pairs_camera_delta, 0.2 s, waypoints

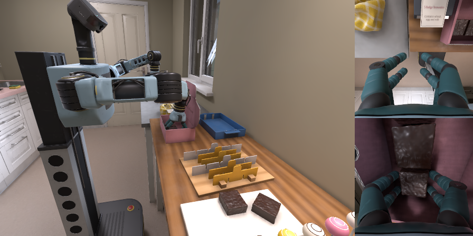R -14 87 886, -17 94 31, 96 8 26, 57, tips 19 -36 131, 19 37 131, -19 37 131, -19 -36 131. L -147 -179 1092, -1 94 35, 22 35 -91, 28, tips 19 22 131, 19 -22 131, -19 -22 131, -19 22 131. Base. Camera 420, 1 -94 -35

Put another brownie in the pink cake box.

R: position x=+0 y=+1 z=-1 rotation rx=+0.1 ry=+0.1 rz=-0.2 grip=+7 thumb thumb_x=+0 thumb_y=-4 thumb_z=+0 index index_x=+0 index_y=+3 index_z=+0 middle middle_x=+0 middle_y=+3 middle_z=+0 ring ring_x=+0 ring_y=-3 ring_z=+0 | L: position x=+0 y=+0 z=-1 rotation rx=+0.1 ry=+0.0 rz=-0.1 thumb thumb_x=+0 thumb_y=+0 thumb_z=+0 index index_x=+0 index_y=+0 index_z=+0 middle middle_x=+0 middle_y=+0 middle_z=+0 ring ring_x=+0 ring_y=+0 ring_z=+0 | base forward=+1 left=-1 turn_left=+0.0
